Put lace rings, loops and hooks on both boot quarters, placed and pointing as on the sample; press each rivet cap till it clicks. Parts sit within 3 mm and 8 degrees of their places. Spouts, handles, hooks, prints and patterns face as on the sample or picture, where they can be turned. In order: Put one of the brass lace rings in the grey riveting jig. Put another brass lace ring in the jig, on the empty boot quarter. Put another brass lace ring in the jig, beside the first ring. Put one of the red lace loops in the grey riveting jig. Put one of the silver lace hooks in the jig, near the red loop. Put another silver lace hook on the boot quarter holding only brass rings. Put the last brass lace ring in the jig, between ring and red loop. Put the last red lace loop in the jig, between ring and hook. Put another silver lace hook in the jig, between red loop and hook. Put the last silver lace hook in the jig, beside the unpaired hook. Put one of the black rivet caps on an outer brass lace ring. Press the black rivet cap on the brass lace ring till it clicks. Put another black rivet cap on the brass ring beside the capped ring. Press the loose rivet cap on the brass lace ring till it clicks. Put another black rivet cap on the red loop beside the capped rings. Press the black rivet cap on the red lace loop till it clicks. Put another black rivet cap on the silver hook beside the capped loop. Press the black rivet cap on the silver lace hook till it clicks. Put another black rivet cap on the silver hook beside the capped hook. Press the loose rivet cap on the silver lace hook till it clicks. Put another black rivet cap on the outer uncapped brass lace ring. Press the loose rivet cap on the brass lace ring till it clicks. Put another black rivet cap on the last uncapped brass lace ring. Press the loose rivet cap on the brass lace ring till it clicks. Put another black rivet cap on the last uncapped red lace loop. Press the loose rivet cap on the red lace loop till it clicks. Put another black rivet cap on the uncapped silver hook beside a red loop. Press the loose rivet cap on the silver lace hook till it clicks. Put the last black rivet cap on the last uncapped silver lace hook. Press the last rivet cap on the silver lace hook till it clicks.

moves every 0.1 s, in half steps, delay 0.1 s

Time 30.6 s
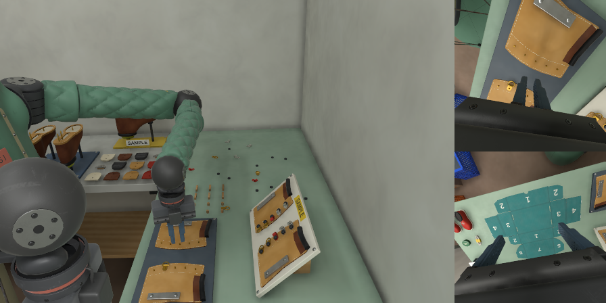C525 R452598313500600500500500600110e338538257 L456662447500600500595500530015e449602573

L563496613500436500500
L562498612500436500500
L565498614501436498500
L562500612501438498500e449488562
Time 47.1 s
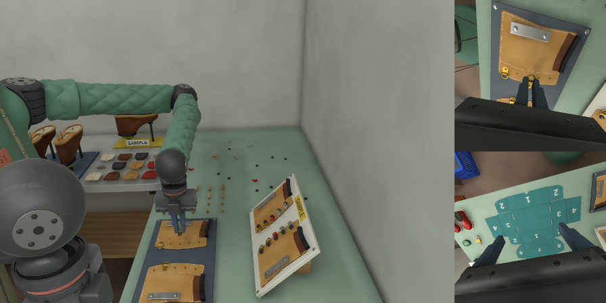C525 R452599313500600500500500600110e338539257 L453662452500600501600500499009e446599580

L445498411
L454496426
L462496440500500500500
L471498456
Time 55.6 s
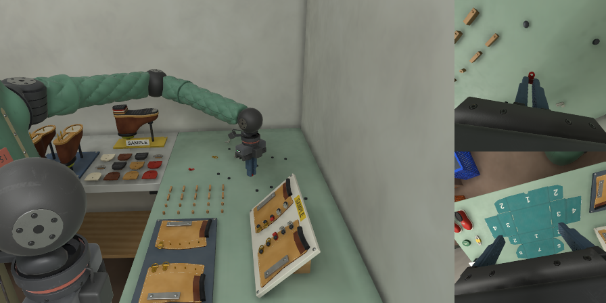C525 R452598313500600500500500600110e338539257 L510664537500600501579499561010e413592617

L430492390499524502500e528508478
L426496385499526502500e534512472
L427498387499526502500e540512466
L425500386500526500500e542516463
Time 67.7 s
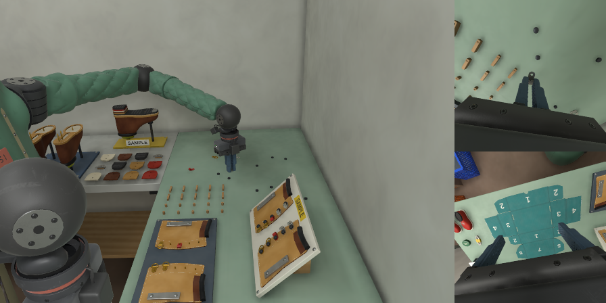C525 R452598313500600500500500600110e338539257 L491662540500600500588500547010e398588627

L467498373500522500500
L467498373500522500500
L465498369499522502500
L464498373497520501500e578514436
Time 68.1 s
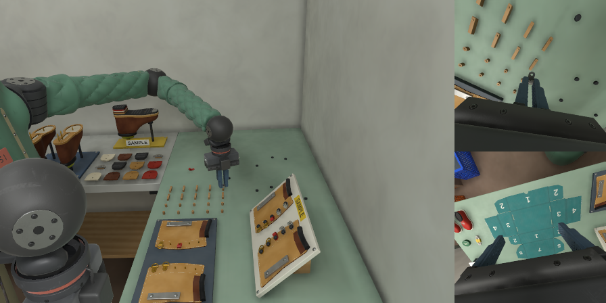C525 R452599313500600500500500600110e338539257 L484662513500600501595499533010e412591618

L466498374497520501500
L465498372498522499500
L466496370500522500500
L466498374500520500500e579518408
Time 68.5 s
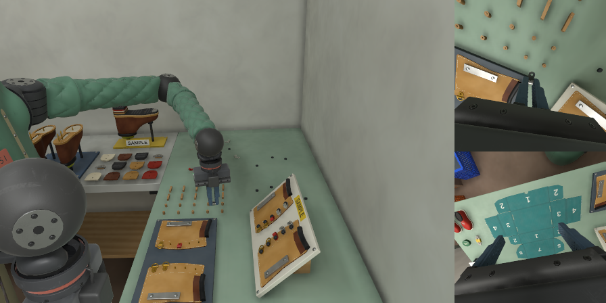C525 R452599313500600500500500600110e338539257 L477662486500600500598500518010e427594604

L468498383500520500500e574510409
L471496392498518499500
L475496409498516499500
L478496427497510501500
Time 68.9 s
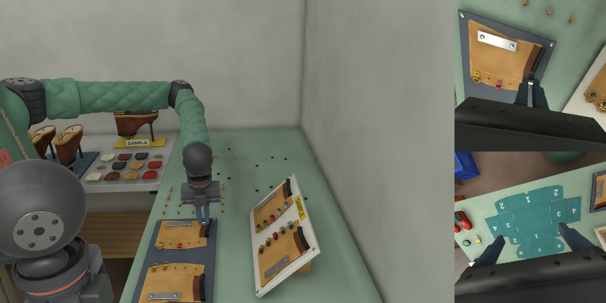C525 R452599313500600500500500600110e338539257 L471662462500600501600500504010e442596586

L481496443
L487500464500502500500
L495506482
L498510499
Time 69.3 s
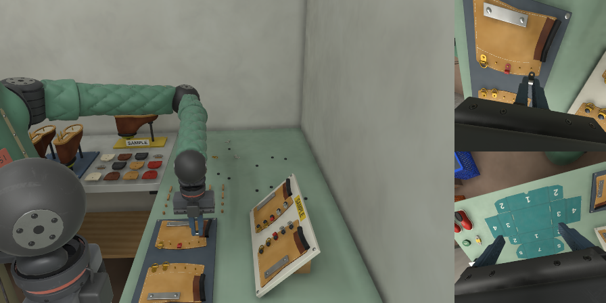C525 R452599313500600500500500600110e338539257 L468662451500600500600500500010e448599576

L498508503
hold
L499500502
hold
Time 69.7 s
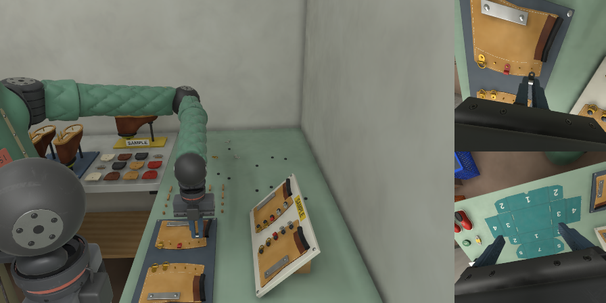C525 R452598313500600500500500600110e338539257 L468664451500600500600500500010e448600575

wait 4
L498498503
L497498505
hold
hold
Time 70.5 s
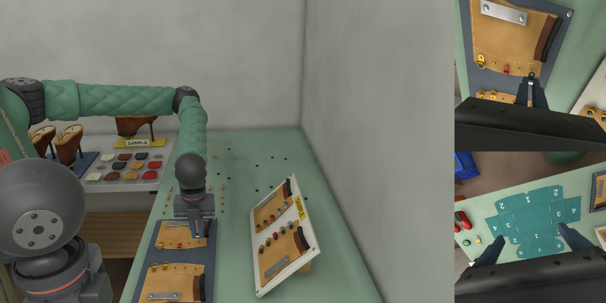C525 R452599313500600500500500600110e338539257 L468664451500600500600500500010e448600575

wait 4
L497508501
L497518501500502500500
L496524502
L499522502
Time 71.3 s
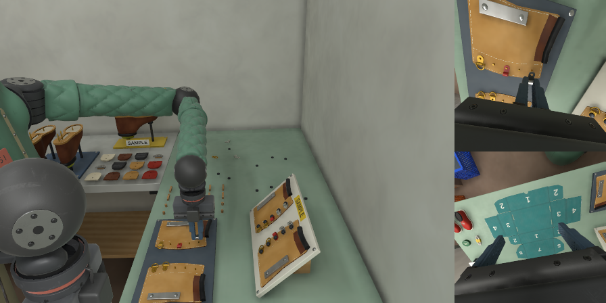C525 R452599313500600500500500600110e338539257 L468666451500600500600500500010e448601575

L499516502
L499510502e503502495
L499506502
L499506502
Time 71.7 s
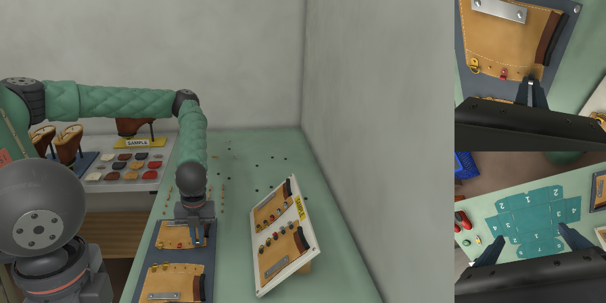C525 R452599313500600500500500600110e338539257 L468670451500600500600500499010e448603575

hold
hold
hold
L497498501500500500510
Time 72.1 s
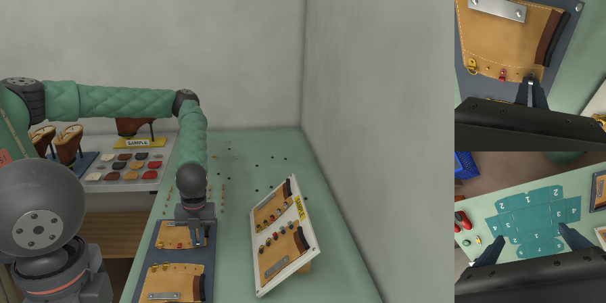C525 R452599313500600500500500600110e338539257 L468671451500600500600500499010e448603575

L497498501500500500506
hold
hold
hold
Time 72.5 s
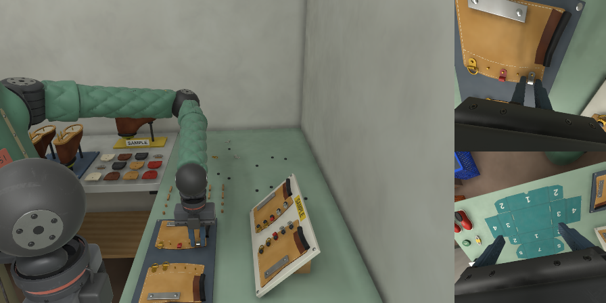C525 R452599313500600500500500600110e338539257 L468671451500600501600500499016e448603575

hold
L498490503
L498474503
L507462511498502499500
L522458528
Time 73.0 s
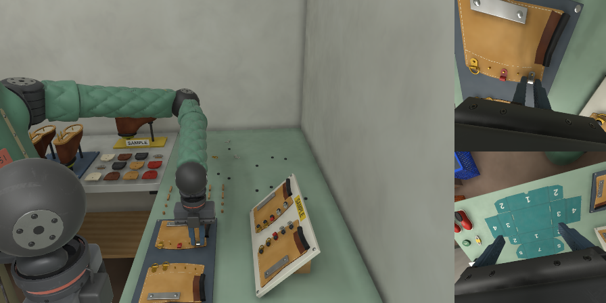C525 R452599313500600500500500600110e338539257 L468670451500600501600500499016e448602575

L541466552500504500500
L557474571500506500500
L570482587500508500500
L581486596500508500500e471478546
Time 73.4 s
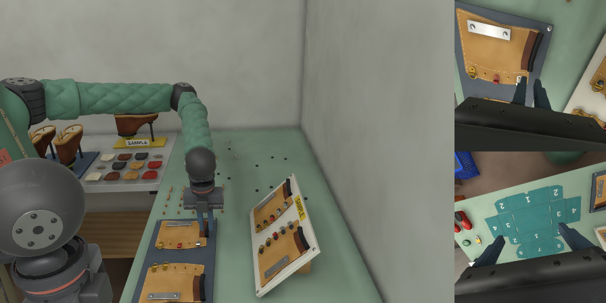C525 R452599313500600500500500600110e338539257 L476663460500600500600500496016e444597582

L582478599500508500500e472472544
L578462597500508500500
L578452594501508498500
L581454596501508498500
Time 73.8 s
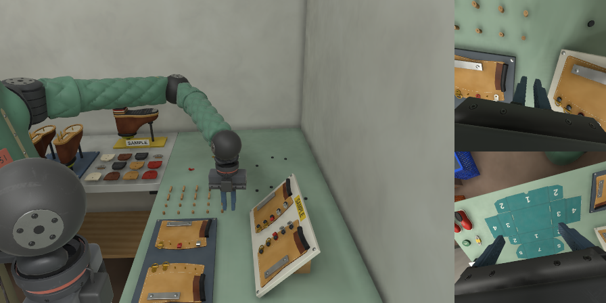C525 R452599313500600500500500600110e338539257 L493658480500600500600500490016e438591593

L578470597501508498500
L582484602500508500500e488484516
L583500600500508500500
L583512600501508498500
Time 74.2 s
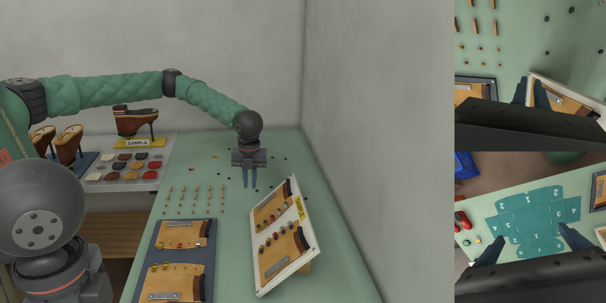C525 R452598313500600500500500600110e338539257 L510652500500600500599500484016e433587600

L581530601501508498500
L576540593501508498500
L578544594501508498500e512518484
L574532589499508497500e516510482
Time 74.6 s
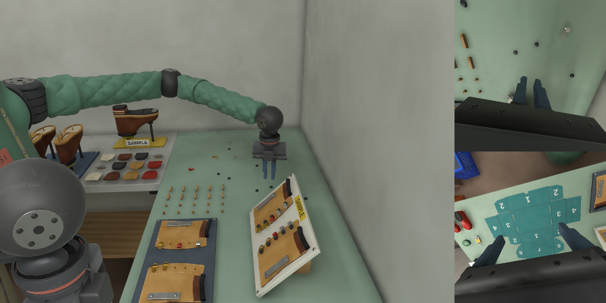C525 R452599313500600500500500600110e338539257 L528658521500600500598501479016e431589601

L566522582499506497500
L556520569501504498500
L544524554
L529528537500502500500
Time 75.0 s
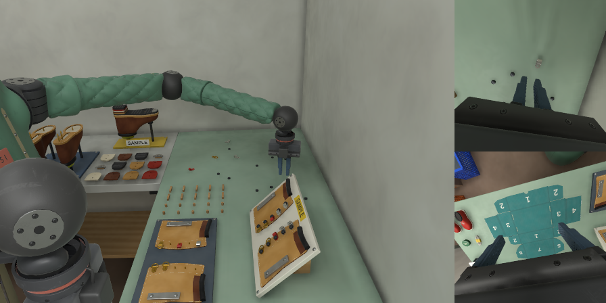C525 R452599313500600500500500600110e338540257 L543664537500600500597500474016e433590599

L515528521
L506520509
L501512503
L497506501
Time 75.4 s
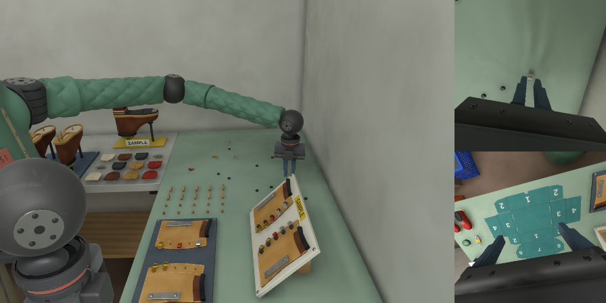C525 R452599313500600500500500600110e338540257 L547669543500600500596500473016e434593597

L497504501
hold
hold
hold
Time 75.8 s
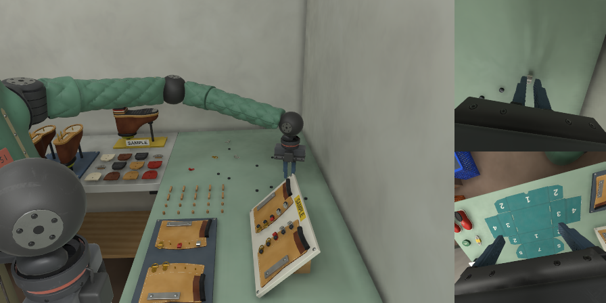C525 R452599313500600500500500600110e338540257 L547671543500600500596500473016e434594597

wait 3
L496504502
L497510505500498500500
L497516505
L498514503500498500500
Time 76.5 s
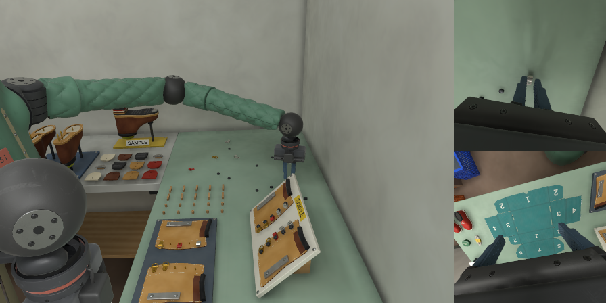C525 R452599313500600500500500600110e338540257 L547672543500600500596500474016e434594597

L496510502
L498504503
hold
hold
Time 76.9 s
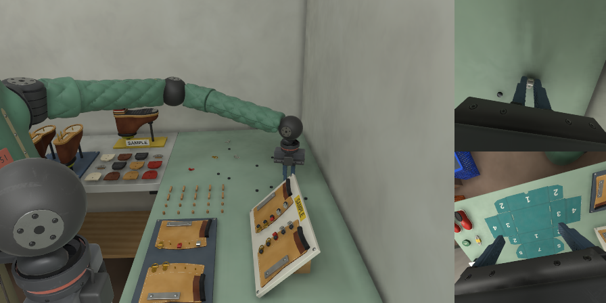C525 R452599313500600500500500600110e338540257 L547675543500600500597500475016e434596597

L497498501
hold
hold
L499498502
hold
L500498500
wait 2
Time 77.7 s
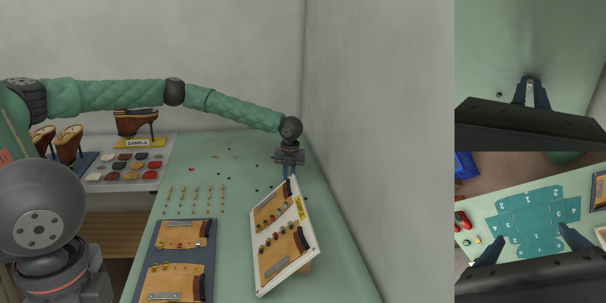C525 R452599313500600500500500600110e338540257 L547675543500600500597500474016e434596596

hold
L496498502501500498485
hold
hold
hold
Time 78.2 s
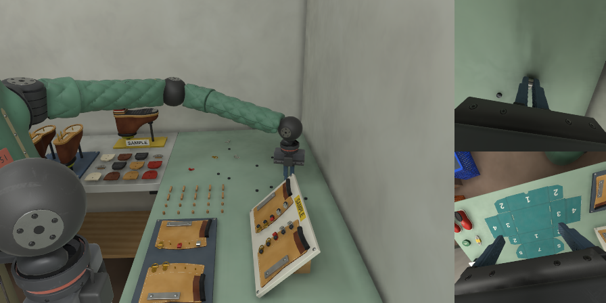C525 R452599313500600500500500600110e338540257 L547675543500600501597500474010e434596597

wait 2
L499488502
L497474501e511490490
L491458492e508482495
L480446476500498500500e507480497
